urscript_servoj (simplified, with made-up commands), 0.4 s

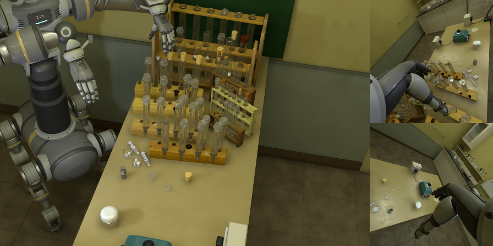R joints 110 25 -84 103 -112 90 -103, 571 -6 441, 0 0 -100, 100 0 0, 81, tips 13 -10 103, 18 89 104, 3 90 105, -11 90 102, -24 88 86. L joints 24 68 17 128 77 -99 42, 434 347 415, -5 -19 -98, -99 -10 7, 81, tips 13 10 103, 18 -89 104, 3 -89 105, -11 -90 102, -24 -88 86. Torso joints 276. Camera 1750 -446 1501, -58 41 -70, 55 83 3
right: servoj([1.9131, 0.4447, -1.4697, 1.8016, -1.9597, 1.5732, -1.8059])
right: rq_move(0)
right: set_thumb([0.013, -0.010, 0.103])
right: set_index([0.018, 0.089, 0.104])
right: set_middle([0.003, 0.090, 0.105])
right: set_ring([-0.011, 0.090, 0.102])
right: set_little([-0.024, 0.088, 0.086])
left: servoj([0.4210, 1.1916, 0.2944, 2.2321, 1.3501, -1.7364, 0.7290])
left: rq_move(0)
left: set_thumb([0.013, 0.010, 0.103])
left: set_index([0.018, -0.089, 0.104])
left: set_middle([0.003, -0.089, 0.105])
left: set_ring([-0.011, -0.090, 0.102])
left: set_little([-0.024, -0.088, 0.086])
set_torso([0.276])

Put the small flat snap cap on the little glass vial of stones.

right: servoj([1.9116, 0.4447, -1.4705, 1.8007, -1.9602, 1.5720, -1.8064])
left: servoj([0.6357, 1.1422, -0.0514, 2.2208, 1.2766, -1.6875, 0.9004])
